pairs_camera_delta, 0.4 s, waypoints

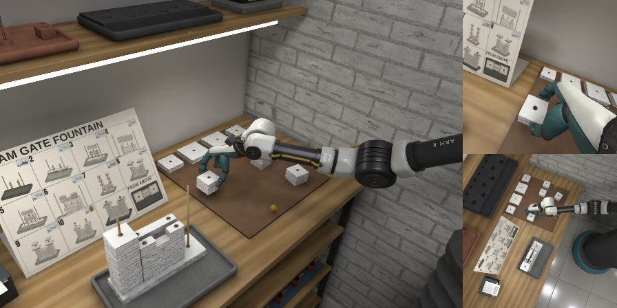R -62 75 1142, -32 90 29, -71 -43 56, 49, tips 15 15 124, 24 79 125, 7 79 125, -9 40 58, -21 40 53. Base. Camera 1575, 6 -83 -56

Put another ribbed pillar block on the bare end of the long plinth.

position x=+1 y=-22 z=-15 rotation rx=+0.0 ry=-0.1 rz=+0.0 grip=-15 thumb thumb_x=+1 thumb_y=+20 thumb_z=-4 index index_x=-1 index_y=-11 index_z=-2 middle middle_x=+0 middle_y=-10 middle_z=-2 ring ring_x=-1 ring_y=+2 ring_z=-2 little little_x=+0 little_y=+1 little_z=-1 | base forward=+0 left=+0 turn_left=+0.0
